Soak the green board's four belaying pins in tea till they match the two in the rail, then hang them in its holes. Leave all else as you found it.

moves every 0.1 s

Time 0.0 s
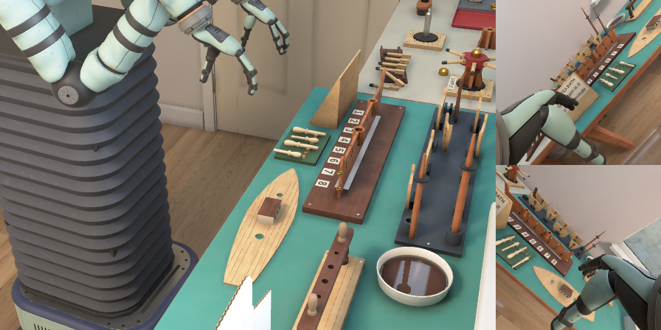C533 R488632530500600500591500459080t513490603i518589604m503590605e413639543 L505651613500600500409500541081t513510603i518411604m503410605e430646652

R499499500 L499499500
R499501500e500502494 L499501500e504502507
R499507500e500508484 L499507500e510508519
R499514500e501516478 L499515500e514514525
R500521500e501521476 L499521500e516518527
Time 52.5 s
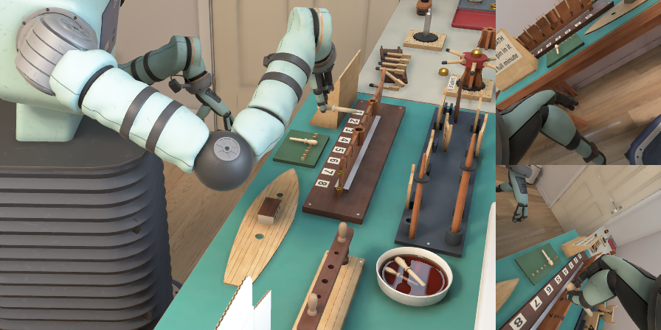C533 R534648535515598490528506596002t512528605i513549606m506537558e486632462 L474694584476596487403478511081t513510603i518411604m503410605e401675622

R511499450497498501500e488496472
R510498450498498501500
R510499450498497501500
R509499450497497500500
R508499450497498500500
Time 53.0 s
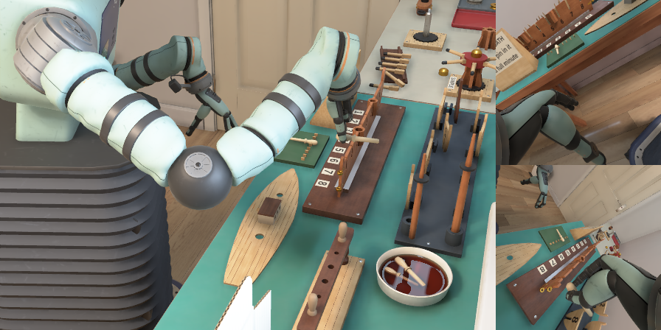C533 R539648506515598486522510597002t512528605i513549606m506537558e479629447 L474694584476596487403478511081t513510603i518411604m503410605e401675622

R508499450497498501500e489495483
R508498450497497501500
R507499450498497500500
R506499450498498500500
R505499450497498501500
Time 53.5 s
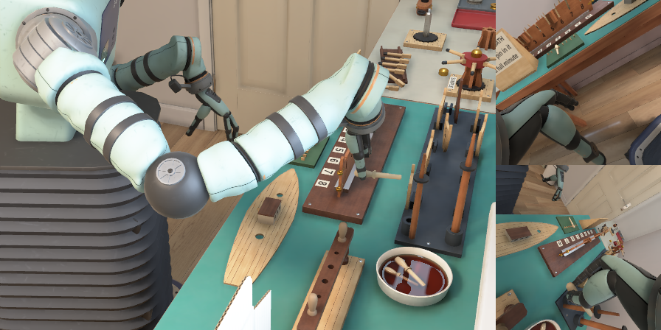C533 R543649477514598484518514597002t512528605i513549606m506537558e472625438 L474694584476596487403478511081t513510603i518411604m503410605e401675622

R506500451497497501500
R509507453497497500500
R512516457497498500500
R516526465497498500500t502507498m500500499
R519533475497498500500
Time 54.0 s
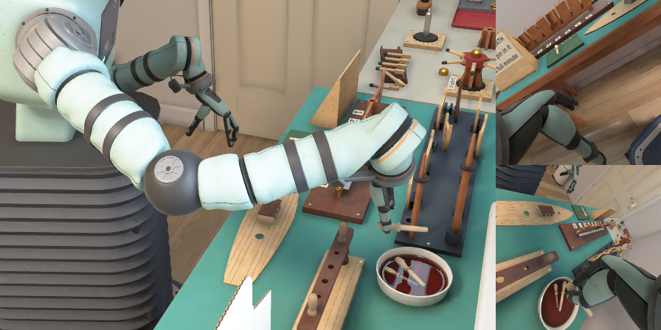C533 R550658453514597481512517598002t513528605i513549606m506537557e472624437 L474694584476596487403478511081t513510603i518411604m503410605e401675622

R517532485
R513525493498499500500
R508517498
R505509500
R502504501499500499500
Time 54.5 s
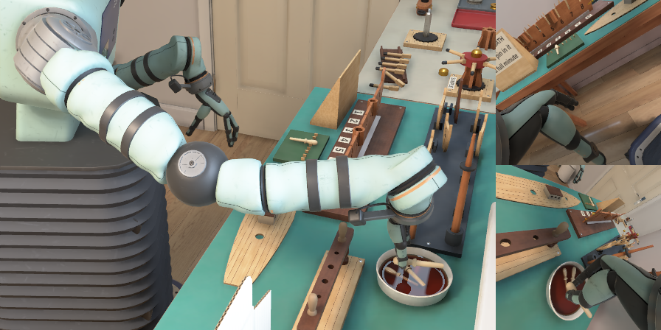C533 R556670449514597480511519598002t513528604i513549606m506537557e478626445 L474694584476596487403478511081t513510603i518411604m503410605e401675622

R501501501
hold
hold
hold
hold
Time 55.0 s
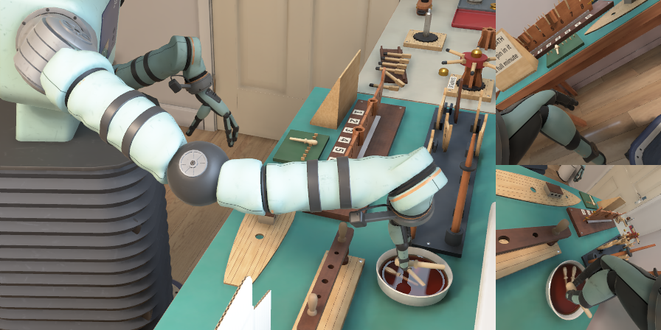C533 R556670449514597479511519598002t513528604i513549606m506537557e479626445 L474694584476596487403478511081t513510603i518411604m503410605e401675622

hold
hold
Rt500506499
R498498502
hold
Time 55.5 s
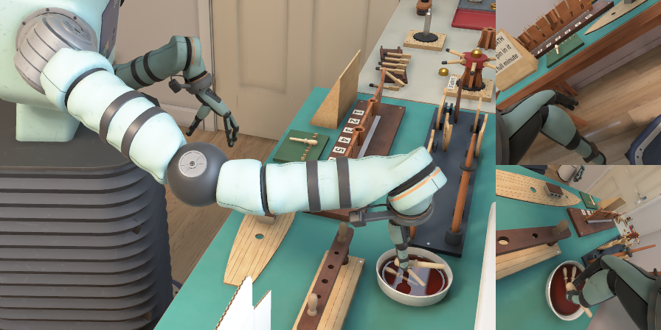C533 R556670450514597479511519598002t513528605i513549606m506537557e479626445 L474694584476596487403478511081t513510603i518411604m503410605e401675622

hold
hold
R500509501500499500500
R500520501500498500500
R500522502
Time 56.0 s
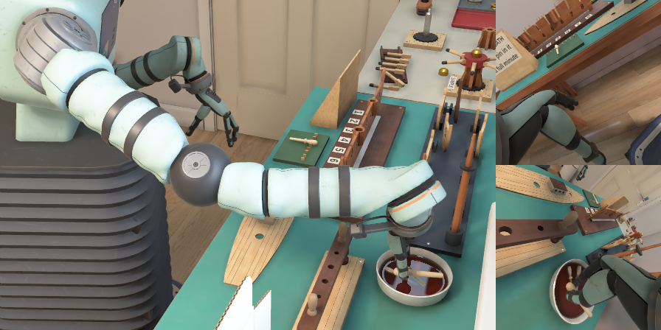C533 R557677450514597480509519598002t513528605i513549606m506537557e479627447 L474694584476596487403478511081t513510603i518411604m503410605e401675622

R499519502
R499514501
R498508500
R498504501
R499502501
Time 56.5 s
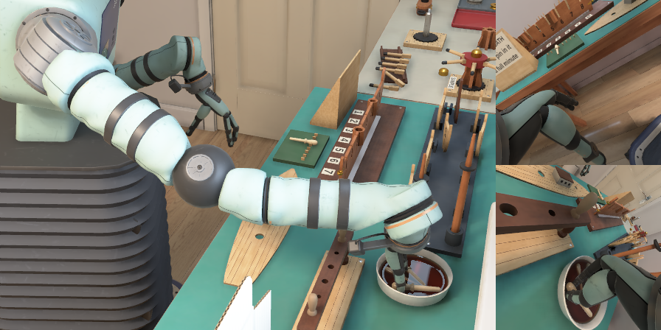C533 R556683450514597480509519598002t513528605i513549606m506537557e480630449 L474694584476596487403478511081t513510603i518411604m503410605e401675622

hold
hold
Rt500505499i500496499m500500501
Rt500501499i500500499m500499503
Rt500498499i500503499
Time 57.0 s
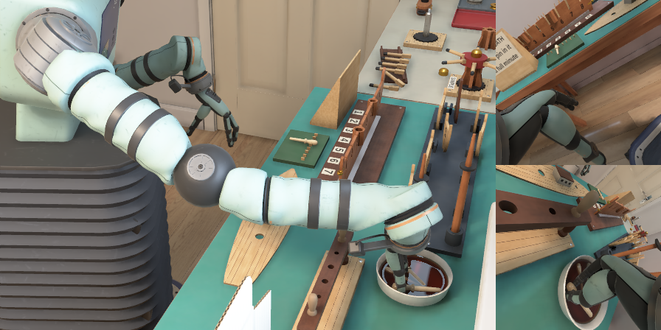C533 R557684450514597480509519598003t513527605i513550606m506536559e480630450 L474694584476596487403478511081t513510603i518411604m503410605e401675622

Ri500503499m500499503
Rt500498500i499503500m500500502
hold
Ri500501500
Rm499501501
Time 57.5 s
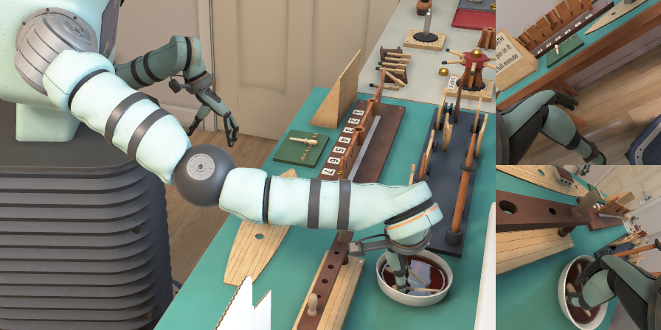C533 R557684450514597480509519598007t512525605i513553605m506536561e480630450 L474694584476596487403478511081t513510603i518411604m503410605e401675622

hold
hold
hold
R498488501
R498477502
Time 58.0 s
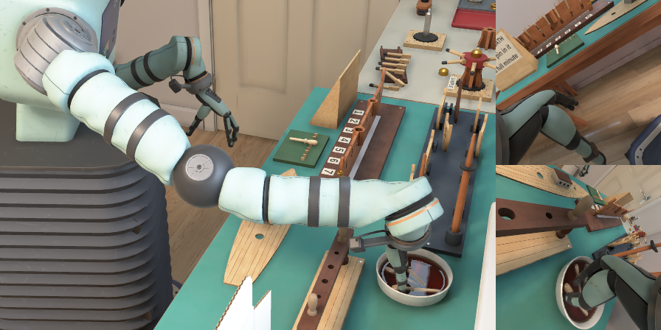C533 R557680450514597479509519598007t512525605i513553605m505537562e480629449 L474694584476596487403478511081t513510603i518411604m503410605e401675622

R494467503500503499500
R490459503500507499500
R484455504501512500500
R479454504501516500500
R477459502502517500500
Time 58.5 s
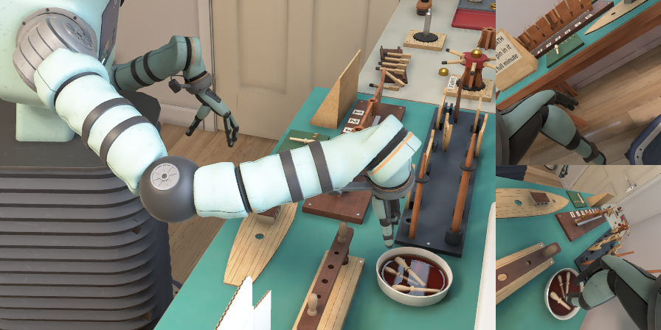C533 R549658451512597477529519594007t512525605i513553605m505537562e470626437 L474694584476596487403478511081t513510603i518411604m503410605e401675622

R477466498502518500500
R476474494502518500500
R475482491502518500500
R475489487501518500500e472495482
R475494484501518499500
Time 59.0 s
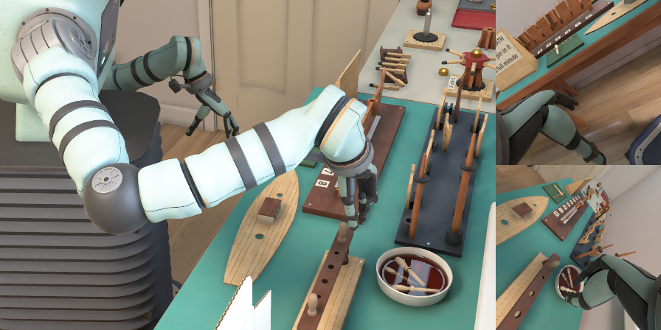C533 R536648446505597477560516578007t512525605i513553605m505537562e455621424 L474694584476596487403478511081t513510603i518411604m503410605e401675622

R476497483501518499500
R476498483501518500500
R475498483501518500500
R475499483501518499500
R475499483501518499500
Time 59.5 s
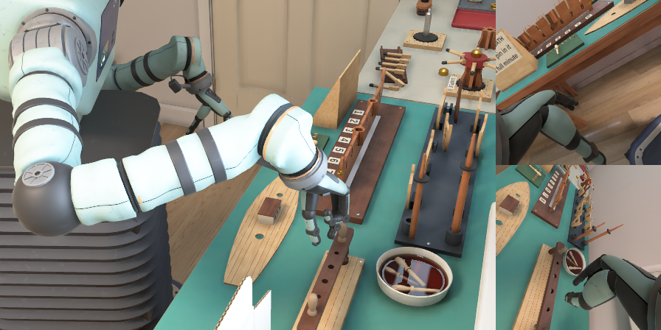C533 R522648436498598478584513553007t512525605i513553605m505537562e436615416 L474694584476596487403478511081t513510603i518411604m503410605e401675622

R475498483500518499500e470490493
R476498483500518499500e471493495
R476498483500518500500e474498497
R475499484500518500500e473500498
R475499484500518499500
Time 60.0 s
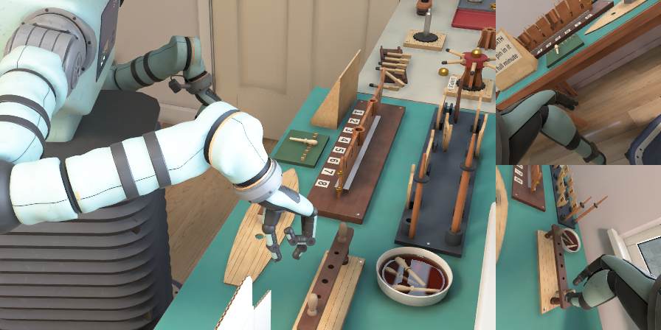C533 R508648427493598481597511521007t512525605i513553605m505537562e420612414 L474694584476596487403478511081t513510603i518411604m503410605e401675622

R475498484500518499500
R475498485500517499500
R475498485500517499500
R475499485500518500500
R475499485500518500500
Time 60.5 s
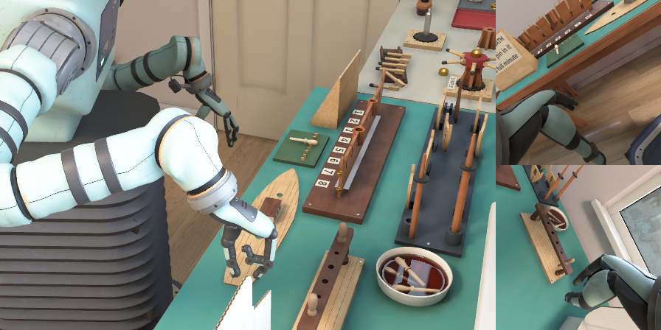C533 R494648418489598485599509487007t512525605i513553605m505537562e406615415 L474694584476596487403478511081t513510603i518411604m503410605e401675622

R475498486499518499500
R475498486499518499500
R475499486499518500500
R476499487499518500500
R476498487499518499500
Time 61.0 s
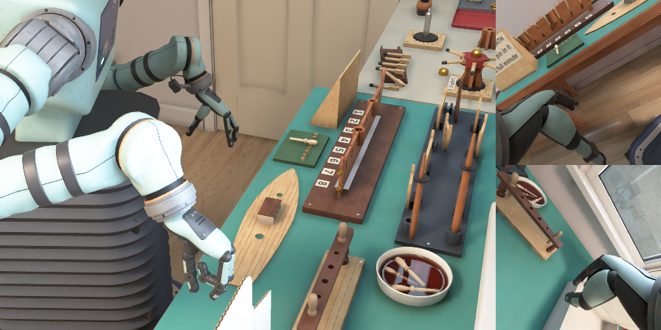C533 R481648410486598488588507453007t512525605i513553605m505537562e394616418 L474694584476596487403478511081t513510603i518411604m503410605e401675622

R475498487499518499500
R475498487499518499500
R475498488499518499500e485501506
R475498488499518499500e485500506
R475498487499518500500e486497505
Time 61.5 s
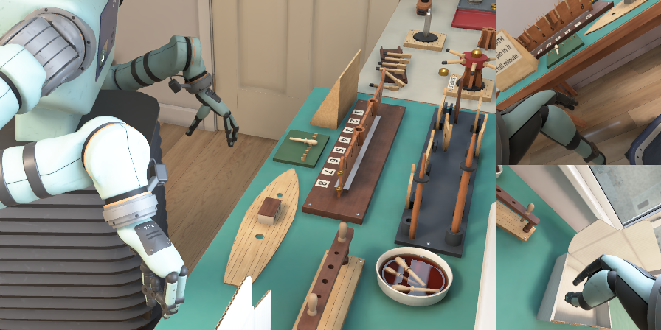C533 R467648403485599492567504426007t512525605i513553605m505537562e385616422 L474694584476596487403478511081t513510603i518411604m503410605e401675622

R475499487500518500500
R475498488499518499500
R475498488499518499500
R476498488499518500500
R476499488499518500500
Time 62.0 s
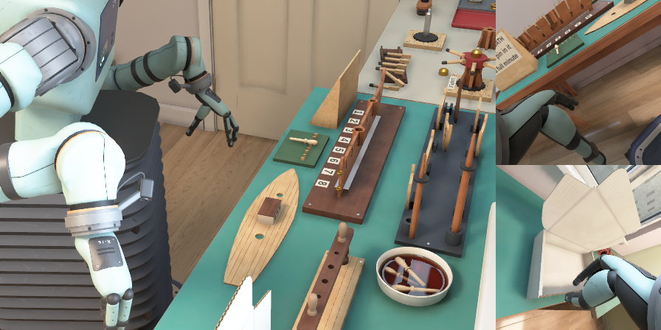C533 R453648395484599496537502407007t512525605i513553605m505537562e378614425 L474694584476596487403478511081t513510603i518411604m503410605e401675622

R477499489499518499500
R478498490498517500500
R482498491498515500500
R486498493499512500500
R491498496500507500500
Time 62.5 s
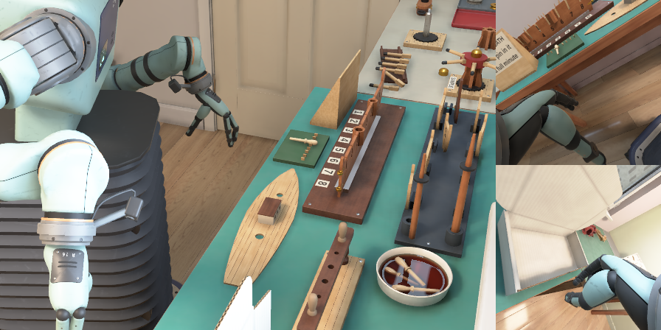C533 R443648390485599499510500400007t512525605i513553605m505537562e374610426 L474694584476596487403478511081t513510603i518411604m503410605e401675622

R494499498500504500500e498501501
Re499506501
R498498500499501500500e500507501
Re502504500
hold
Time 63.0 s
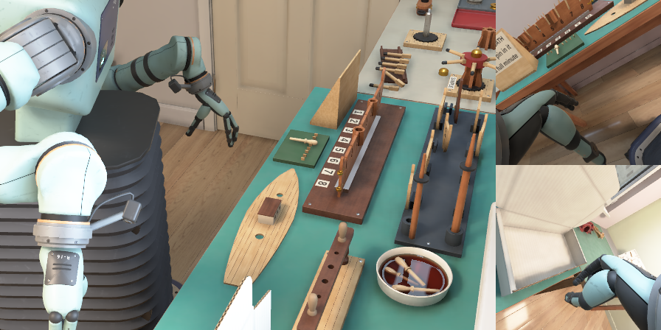C533 R442648390485599499507500400007t512525605i513553605m505537562e374612427 L474694584476596487403478511081t513510603i518411604m503410605e401675622

hold
hold
R499498501500500500500
B501503500
B503508500
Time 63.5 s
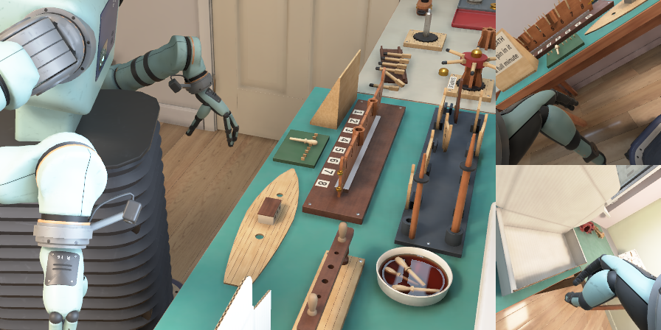C533 R442649390485599499507500400007t512525605i513553605m505537562e374611427 L475694584476596487403478511081t513510603i518411604m503410605e401675623

B505513501
B506518501
B508524501
B510530501
B512534502
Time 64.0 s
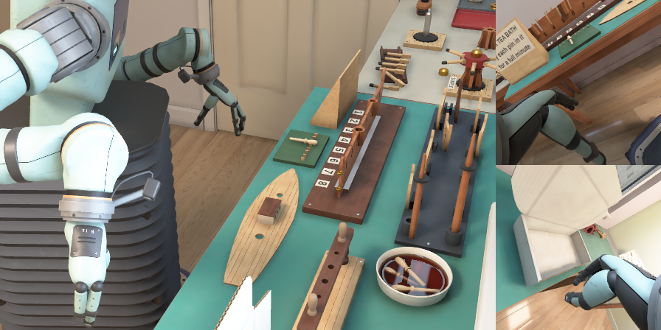C533 R448648404485599499507500400007t512525605i513553605m505537562e378611439 L479694598476596487403478510081t513510603i518411604m503410605e405675635

B513539502
B515543502
B517547503
B518551503
B518555503
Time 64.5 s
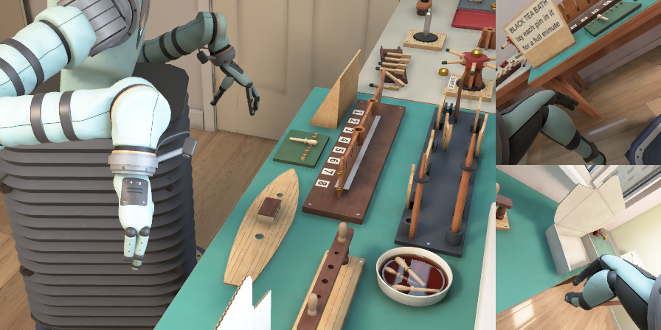C533 R459648430485599499508500400007t512525605i513553605m505537562e388611463 L488694624477596487403478509081t513510603i518411604m503410605e414675659

B519558503
B521560503
B522563503
B522565503
B523566503
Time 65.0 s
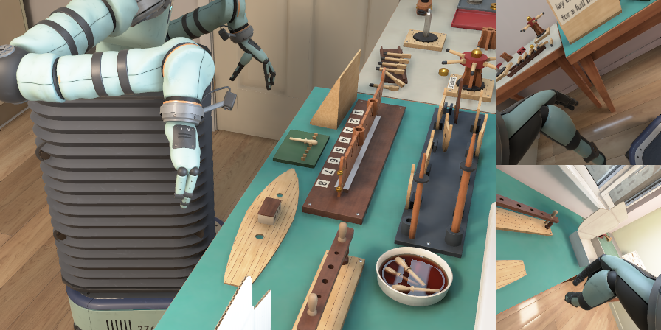C533 R473648465485599499510500400007t512525605i513553605m505537562e402611497 L500694660477596486403478508081t513510603i518411604m503410605e424675693

B523567503
B523567503
B523568504
B523568504
B523567503
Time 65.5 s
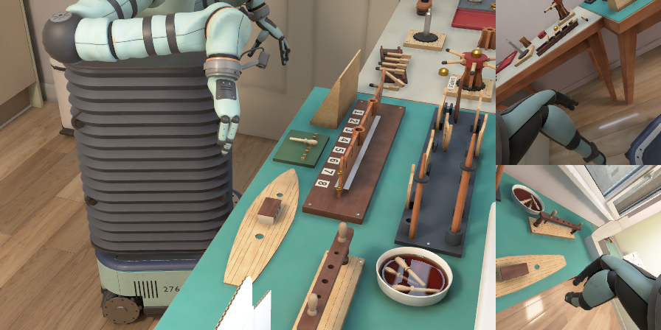C533 R487648504485599498511500401007t512525605i513553605m505537562e416611535 L512694699477596486403478507081t513510603i518411604m503410605e436675731

B523566503
B522564503
B521562503
B520559503
B519556503
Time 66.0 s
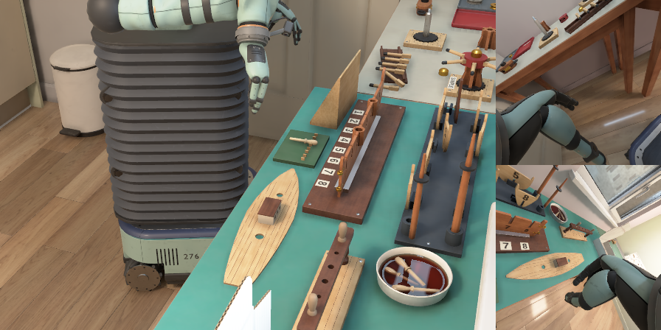C533 R500648540485599498512500401007t512525605i513553605m505537562e429611570 L523694735477596486403478506081t513510603i518411604m503410605e447675767

B518553503
B517550503
B516546502
B515542502
B513537502
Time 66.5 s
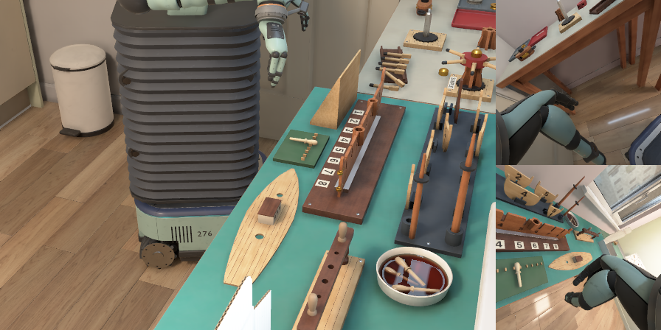C533 R510648567485599498513500401007t512525605i513553605m505537562e438611597 L530694762477596485403478505081t513510603i518411604m503410605e454675794

B511532502
B509527501
B508522501
B506516501
B504511500
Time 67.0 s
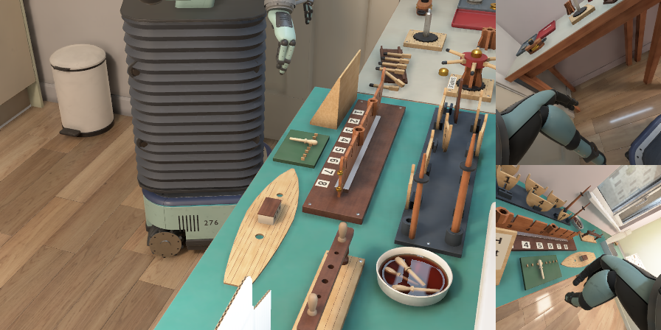C533 R514648580485599498513500401007t512525605i513553605m505537562e443611611 L534694775477596485403478504081t513510603i518411604m503410605e458675808

B502506500
hold
hold
hold
hold
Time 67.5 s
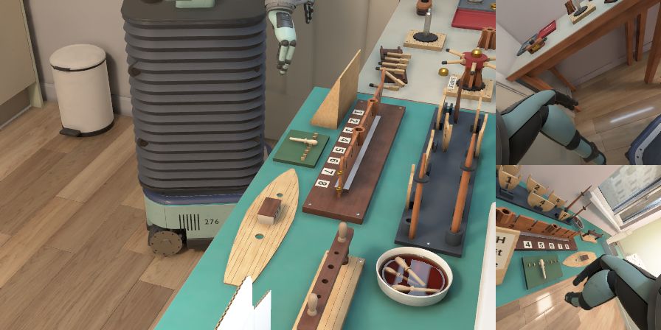C533 R515649580485599498513500401007t512525605i513553605m505537562e444611613 L534694776477596486403478504081t513510603i518411604m503410605e459675810

hold
R503500498500504500500
R506505493500508500500
R510508489500512500500
R512509487500515500500
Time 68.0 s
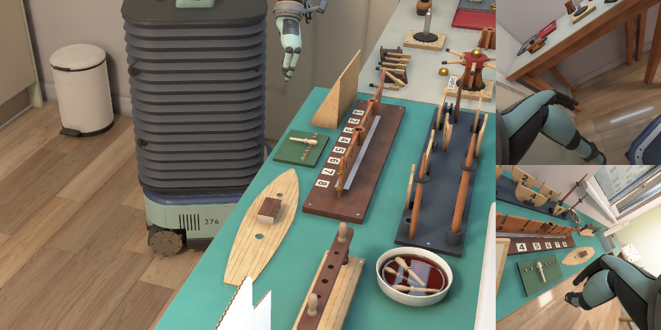C533 R518652576484599501499501400007t512525605i513553605m505537562e449609610 L534694776477596485403478504081t513510603i518411604m503410605e459675810

R513510485500516500500
R514512485499517499500
R514519484499516499500
R514526484499515500500
R511526487499511500500e526505495
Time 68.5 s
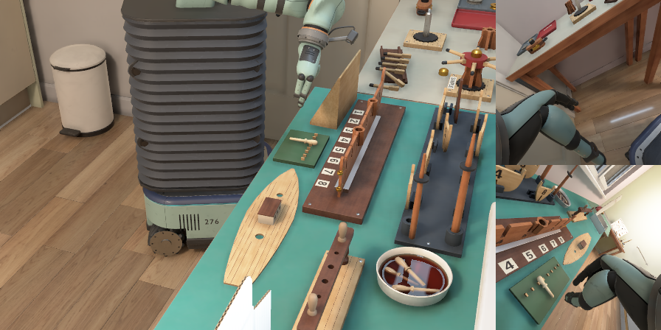C533 R526663567484599505469499405007t512525605i513553605m505537562e467604604 L534694776477596485403478504081t513510603i518411604m503410605e459675810

R507522492500506499500
R504515496500503499500
R501508498
R500504500
R500501501
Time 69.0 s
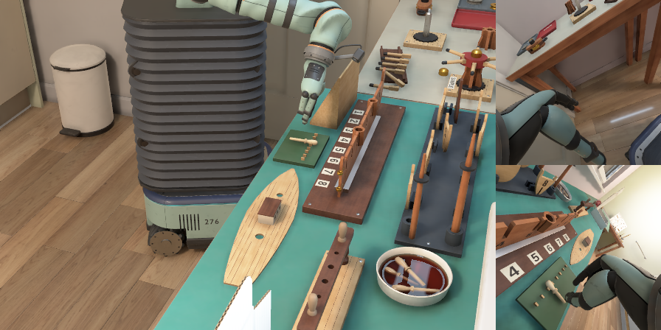C533 R528671565485599505465500406007t512525605i513553605m505537562e472607603 L534694776477596485403478504081t513510603i518411604m503410605e459675810

hold
R499498500500501500500
hold
R499498501
hold
